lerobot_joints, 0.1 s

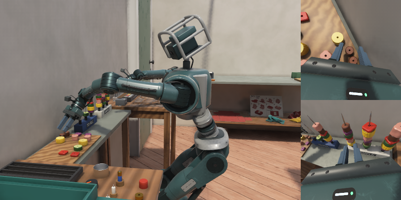R joints 102 80 -99 120 -111 35 28, 528 -281 950, 79 35 -50, 41 -91 -1, 16. L joints 103 16 -121 70 -110 82 112, 638 214 843, 40 55 -74, 81 -58 1, 45. Torso joints 259. Base. Camera -26 1418 1264, 17 -96 -21, -99 -17 0
{"right_j1.pos": 101.8, "right_j2.pos": 80.3, "right_j3.pos": -98.7, "right_j4.pos": 120.2, "right_j5.pos": -110.7, "right_j6.pos": 35.0, "right_j7.pos": 28.3, "right_grip.pos": 15, "left_j1.pos": 103.0, "left_j2.pos": 15.7, "left_j3.pos": -120.6, "left_j4.pos": 70.1, "left_j5.pos": -109.9, "left_j6.pos": 82.4, "left_j7.pos": 112.0, "left_grip.pos": 41, "t1.pos": 259.0, "forward.pos": 0.0, "left.pos": 0.0, "turn_left.pos": 0.0}

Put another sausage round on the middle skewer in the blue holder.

{"right_j1.pos": 101.8, "right_j2.pos": 80.4, "right_j3.pos": -98.7, "right_j4.pos": 120.2, "right_j5.pos": -110.7, "right_j6.pos": 35.0, "right_j7.pos": 28.3, "right_grip.pos": 15, "left_j1.pos": 103.0, "left_j2.pos": 15.7, "left_j3.pos": -120.6, "left_j4.pos": 70.1, "left_j5.pos": -109.9, "left_j6.pos": 82.4, "left_j7.pos": 112.0, "left_grip.pos": 39, "t1.pos": 259.0, "forward.pos": -0.2, "left.pos": -0.1, "turn_left.pos": 0.0}
